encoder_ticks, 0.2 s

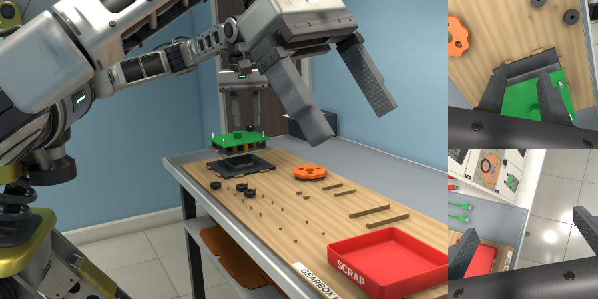R joints 126 70 -96 88 -110 102 -123, 470 -514 289, 37 -41 -83, -74 -67 0, 110. L joints 97 33 -80 95 97 -103 -45, 451 130 151, 0 0 -100, -95 30 0, 34. Torso joints 303. Base. Camera 328 -906 378, 6 96 -27, 99 -9 -8
3476,2847,957,3047,797,3206,645,110,3153,2429,1136,3130,3157,874,1539,34,303,0,0,2048

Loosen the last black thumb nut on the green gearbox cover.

3476,2847,957,3047,797,3206,645,110,3138,2516,1154,3129,3140,856,1252,33,303,0,0,2048
